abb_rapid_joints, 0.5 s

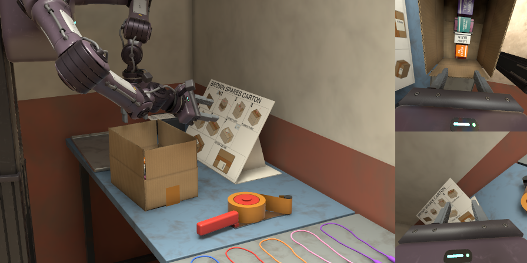R joints 35 60 -85 115 30 -25 -85, 519 -109 1099, 86 39 -33, 11 -77 -63, 50. L joints 86 25 -112 122 -71 -15 117, 302 76 1040, 0 -1 -100, -93 -37 0, 62. Torso joints 940. Base. Camera 214 -1618 1511, 16 94 -30, 98 -17 -1
T_ROB_R: MoveAbsJ [34.9,60.0,-85.4,115.5,29.9,-24.7,-84.9], vmax, fine, tool0;
T_ROB_R: g_MoveTo 49.8;
T_ROB_L: MoveAbsJ [86.4,25.1,-112.1,122.0,-71.2,-15.2,116.9], vmax, fine, tool0;
T_ROB_L: g_MoveTo 62.2;
Set_torso [939.8];
Set_base [0.0,0.0,0.0];

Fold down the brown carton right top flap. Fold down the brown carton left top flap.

T_ROB_R: MoveAbsJ [34.8,59.8,-85.6,115.9,30.2,-25.2,-85.6], vmax, fine, tool0;
T_ROB_L: MoveAbsJ [86.4,25.7,-112.3,122.8,-71.1,-15.6,116.9], vmax, fine, tool0;
Set_base [1.4,-3.3,0.0];
